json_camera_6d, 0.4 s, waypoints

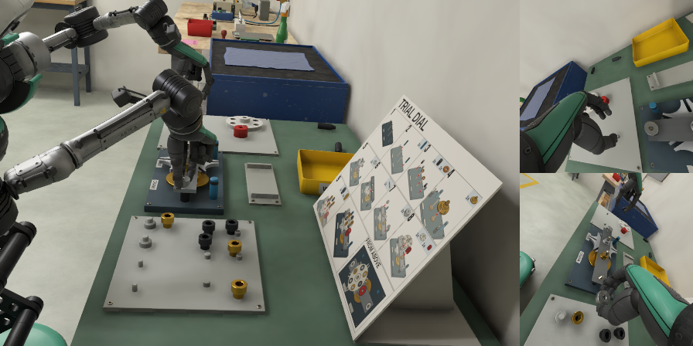R -147 9 995, -11 91 40, 16 -38 91, 22, tips 15 27 124, 23 64 125, 6 64 125, -10 42 56, -22 41 51. L -169 -200 1323, -8 91 40, -88 12 -46, 36, tips 15 -22 124, 24 -72 126, 6 -72 125, -10 -40 66, -21 -39 59. Base. Camera 505, 9 -91 -40
{"right": {"position": [-0.147, 0.009, 0.995], "rotation": [-0.981, -0.163, 0.107, 0.163, -0.384, 0.909], "gripper": 0.022, "thumb": [0.015, 0.027, 0.124], "index": [0.023, 0.064, 0.125], "middle": [0.006, 0.064, 0.125], "ring": [-0.010, 0.042, 0.056], "little": [-0.022, 0.041, 0.051]}, "left": {"position": [-0.169, -0.200, 1.323], "rotation": [0.469, 0.393, -0.791, -0.879, 0.124, -0.459], "gripper": 0.036, "thumb": [0.015, -0.022, 0.124], "index": [0.024, -0.072, 0.126], "middle": [0.006, -0.072, 0.125], "ring": [-0.010, -0.040, 0.066], "little": [-0.021, -0.039, 0.059]}, "base": [0.000, 0.000, 0.000]}

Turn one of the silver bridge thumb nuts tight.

{"right": {"position": [-0.148, -0.007, 1.034], "rotation": [-0.986, -0.042, -0.161, -0.129, -0.415, 0.901], "gripper": 0.007, "thumb": [0.016, 0.050, 0.117], "index": [0.022, 0.053, 0.122], "middle": [0.006, 0.054, 0.121], "ring": [-0.010, 0.043, 0.055], "little": [-0.021, 0.041, 0.052]}, "left": {"position": [-0.165, -0.162, 1.289], "rotation": [0.696, 0.345, -0.630, -0.713, 0.229, -0.662], "gripper": 0.035, "thumb": [0.015, -0.021, 0.124], "index": [0.024, -0.073, 0.125], "middle": [0.006, -0.072, 0.126], "ring": [-0.010, -0.040, 0.066], "little": [-0.021, -0.039, 0.060]}, "base": [0.000, 0.000, 0.000]}
